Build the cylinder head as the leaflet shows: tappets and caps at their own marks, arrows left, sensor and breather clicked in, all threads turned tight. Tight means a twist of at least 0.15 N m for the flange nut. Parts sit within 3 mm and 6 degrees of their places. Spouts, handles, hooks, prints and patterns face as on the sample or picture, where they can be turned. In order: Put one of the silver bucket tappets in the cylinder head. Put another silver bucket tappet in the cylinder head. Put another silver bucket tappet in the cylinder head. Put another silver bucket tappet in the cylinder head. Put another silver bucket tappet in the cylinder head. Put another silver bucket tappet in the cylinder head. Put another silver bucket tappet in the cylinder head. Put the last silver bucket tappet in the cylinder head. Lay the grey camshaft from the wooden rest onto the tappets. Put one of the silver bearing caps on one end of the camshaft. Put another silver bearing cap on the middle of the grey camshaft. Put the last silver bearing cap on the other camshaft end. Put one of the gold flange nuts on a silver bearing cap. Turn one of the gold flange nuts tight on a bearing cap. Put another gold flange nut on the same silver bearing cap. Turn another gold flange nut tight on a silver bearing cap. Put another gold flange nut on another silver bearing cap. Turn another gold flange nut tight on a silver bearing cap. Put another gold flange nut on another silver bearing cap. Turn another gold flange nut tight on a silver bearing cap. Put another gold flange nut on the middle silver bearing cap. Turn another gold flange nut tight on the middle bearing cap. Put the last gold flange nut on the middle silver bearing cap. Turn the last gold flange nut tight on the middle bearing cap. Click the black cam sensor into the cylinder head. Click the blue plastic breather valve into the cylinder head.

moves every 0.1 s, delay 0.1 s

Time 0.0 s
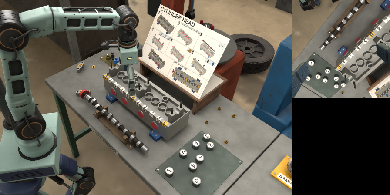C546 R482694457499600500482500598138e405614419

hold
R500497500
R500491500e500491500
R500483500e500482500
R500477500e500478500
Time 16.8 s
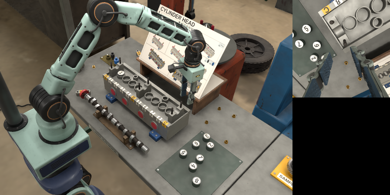C546 R545723465498600501452498587044e465616455

R531527473500485499500
R528536476500486499500
R526542477500488499500
R525544478500489499500
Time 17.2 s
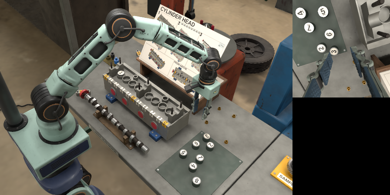C546 R558735453499600501433498574044e479626449

R524545479500489499500
R523544480500489499500
R519541482500490499500
R515536487500493499500e516529494
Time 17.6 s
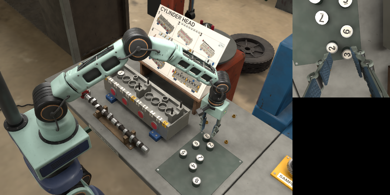C546 R569755444498600501422498562044e492640444

R510525492500496499500
R505515496500498499500
R502506498500499499500
hold
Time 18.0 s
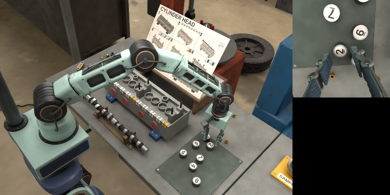C546 R572764441499600501418499558044e497650442

R500500500
R500500500
R500501500
R501503500
R501507500
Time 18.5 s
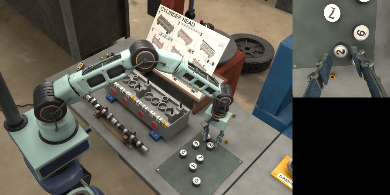C546 R573765441499600501418499558044e497651442

R501510500500501500500
R501512501
R501511501500501500500
R501509500
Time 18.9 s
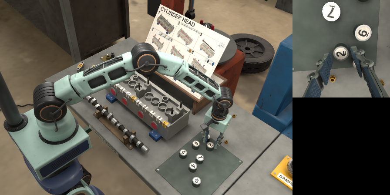C546 R573769441499600501419499558044e498653442

R500506500
R500503500
hold
hold
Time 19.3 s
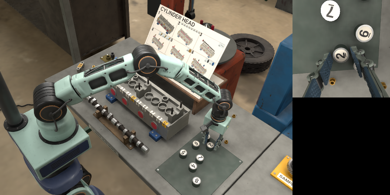C546 R573771441499600501419499559044e499655442

R500500500500500500460
R500500500500500500460
R500500500500500500460
R500500500500500500463
hold
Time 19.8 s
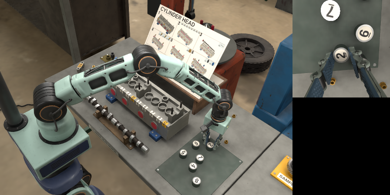C546 R573771441499600501419499559035e499656442

hold
hold
hold
R500496500
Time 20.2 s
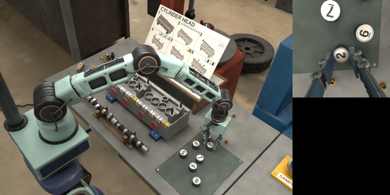C546 R573771441499600501419499559034e499656442

R499491500
R498482501
R497473502500499500500
R493464507500496500500
